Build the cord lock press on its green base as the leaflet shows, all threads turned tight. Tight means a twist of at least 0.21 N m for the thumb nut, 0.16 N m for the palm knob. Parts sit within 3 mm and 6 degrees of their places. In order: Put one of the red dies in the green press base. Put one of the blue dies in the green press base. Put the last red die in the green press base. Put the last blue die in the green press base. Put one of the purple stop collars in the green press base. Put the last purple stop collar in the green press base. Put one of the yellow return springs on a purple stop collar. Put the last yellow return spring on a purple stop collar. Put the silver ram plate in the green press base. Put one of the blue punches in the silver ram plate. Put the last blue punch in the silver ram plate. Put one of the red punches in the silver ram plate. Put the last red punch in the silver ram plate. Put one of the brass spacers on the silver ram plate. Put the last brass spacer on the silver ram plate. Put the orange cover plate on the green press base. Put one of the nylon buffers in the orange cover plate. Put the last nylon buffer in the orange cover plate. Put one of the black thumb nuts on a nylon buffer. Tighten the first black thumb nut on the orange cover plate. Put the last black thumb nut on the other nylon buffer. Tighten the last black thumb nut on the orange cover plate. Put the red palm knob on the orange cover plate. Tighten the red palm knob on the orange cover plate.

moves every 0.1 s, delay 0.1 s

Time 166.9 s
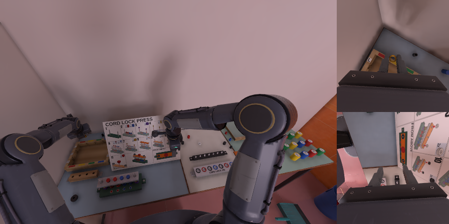C540 R507648345500600500482500598052e553544300 L363661382472588538580500559019e399574295

L533484456499480500500
L534487456500480500500
L535488457500480500500
L535489457499480500500
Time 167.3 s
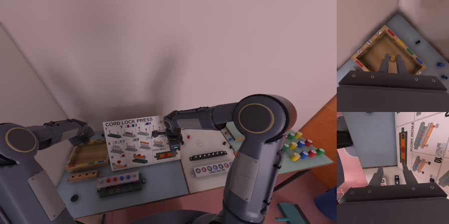C540 R507648345500600500482500598052e553544301 L376655365463588529561500579019e412557288

L535489456499480500500
L535489455499480500500
L535488455500480500500
L535489456500480500500
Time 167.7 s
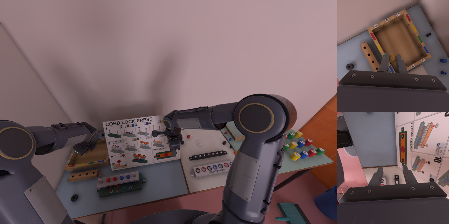C540 R507648345500600500482500598052e553544301 L390651347456588518537500593019e424547281

L535489456499480500500
L535490457499481500500
L536490457499480500500
L535492457499481500500
